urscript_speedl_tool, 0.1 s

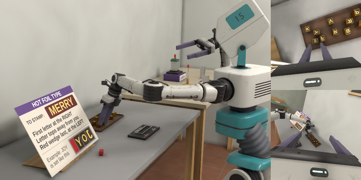R 275 246 1945, -93 22 -30, -35 -26 90, 128. L -169 604 1762, -34 93 12, 50 7 86, 39. Base. Camera 644, 0 23 97, 100 -1 0

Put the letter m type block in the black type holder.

speedl(in_tool([0.000, 0.000, 0.000, 0.00, 0.00, 0.00]), a=5) # right
rq_move(0) # right
speedl(in_tool([0.003, -0.005, 0.032, 0.00, 0.00, 0.00]), a=5) # left
rq_move(176) # left
set_base([0.000, 0.000, 0.00])
